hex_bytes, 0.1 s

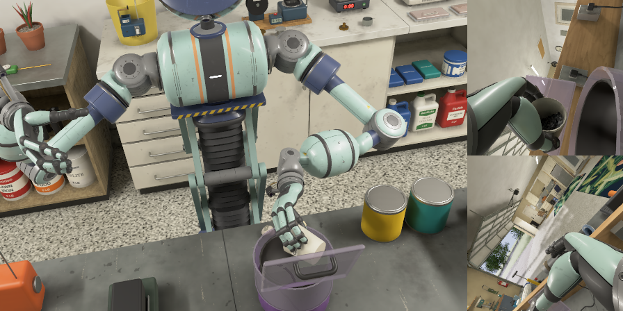R -335 484 676, 99 3 -10, -10 15 -98, 96, tips 15 -12 123, 21 106 124, 4 106 125, -13 107 122. L 80 817 670, 37 50 -78, 53 58 62, 56, tips 15 -9 124, 21 -81 125, 4 -81 125, -12 -74 122. Camera 1925, -5 64 77, 100 8 0

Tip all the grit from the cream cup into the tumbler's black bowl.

80080080080080080000080080080080080080080080080080080080080A8077F384C7BE88591D800800800800800800800800800800800800
